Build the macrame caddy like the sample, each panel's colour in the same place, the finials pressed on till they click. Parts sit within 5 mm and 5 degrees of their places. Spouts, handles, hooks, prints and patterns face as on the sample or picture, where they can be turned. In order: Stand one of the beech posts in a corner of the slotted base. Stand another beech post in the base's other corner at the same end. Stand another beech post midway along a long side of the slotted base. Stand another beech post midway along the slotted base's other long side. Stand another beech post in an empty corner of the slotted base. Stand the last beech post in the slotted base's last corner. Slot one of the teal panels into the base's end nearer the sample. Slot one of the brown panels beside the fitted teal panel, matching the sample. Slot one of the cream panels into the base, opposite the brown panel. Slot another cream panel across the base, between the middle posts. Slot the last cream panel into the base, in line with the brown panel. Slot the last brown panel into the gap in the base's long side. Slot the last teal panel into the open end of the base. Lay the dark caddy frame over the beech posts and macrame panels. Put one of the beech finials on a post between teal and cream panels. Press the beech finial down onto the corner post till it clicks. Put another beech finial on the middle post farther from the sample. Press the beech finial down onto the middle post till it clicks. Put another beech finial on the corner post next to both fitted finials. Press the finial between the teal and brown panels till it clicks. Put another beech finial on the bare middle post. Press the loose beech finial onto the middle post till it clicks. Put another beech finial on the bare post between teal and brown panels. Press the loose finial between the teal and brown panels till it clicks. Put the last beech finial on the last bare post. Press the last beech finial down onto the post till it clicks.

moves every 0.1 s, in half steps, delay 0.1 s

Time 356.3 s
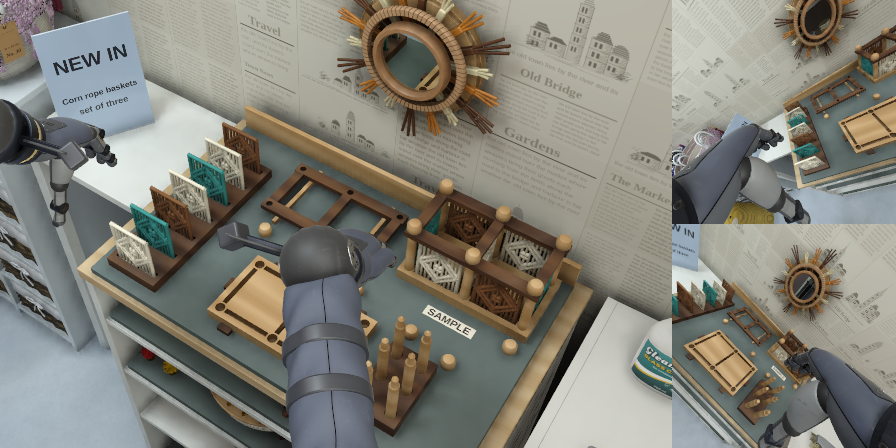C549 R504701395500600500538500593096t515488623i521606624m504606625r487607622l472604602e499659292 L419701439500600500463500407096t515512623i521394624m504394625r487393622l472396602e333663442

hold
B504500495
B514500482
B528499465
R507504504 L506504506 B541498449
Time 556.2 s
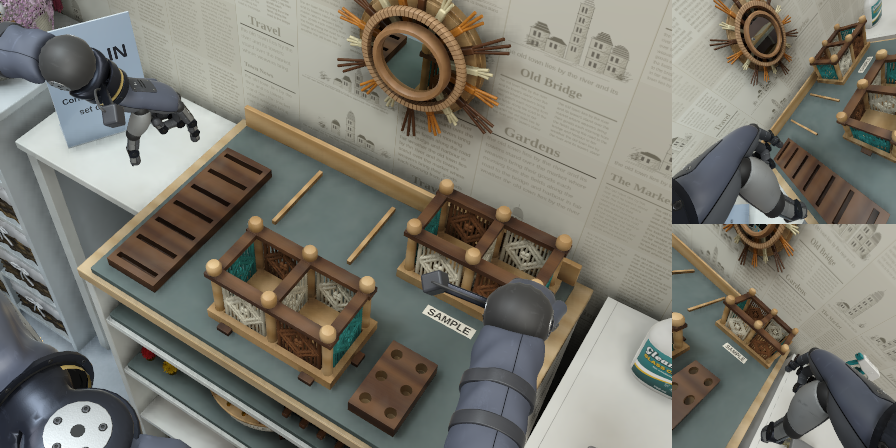C549 R560728398500600500547500588058t515497625i514596626m506544574r490541566l479539560e519685302 L438723481500600500415500448058t515503624i515404626m506456574r490460566l479461560e339678493

hold
hold
hold
hold
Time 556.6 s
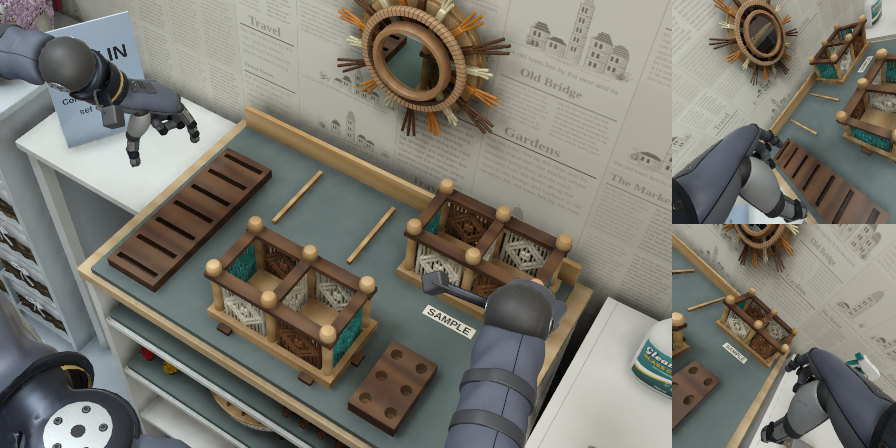C549 R560728398500600500547500588058t515497625i514596626m506544574r490541566l479539560e519685302 L438723481500600500415500448058t515503624i515404626m506456574r490460566l479461560e339678492

hold
hold
hold
hold
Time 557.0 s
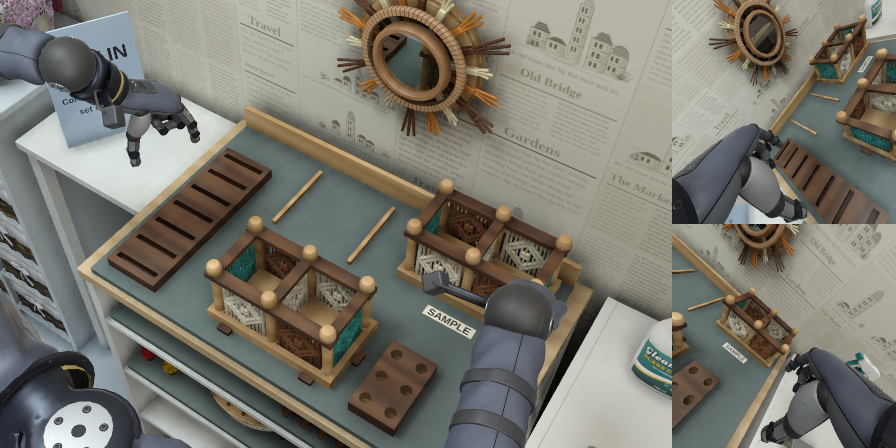C549 R560728398500600500547500588058t515497625i514596626m506544574r490541566l479539560e519685302 L438723481500600500415500448058t515503624i515404626m506456574r490460566l479461560e339678492

done
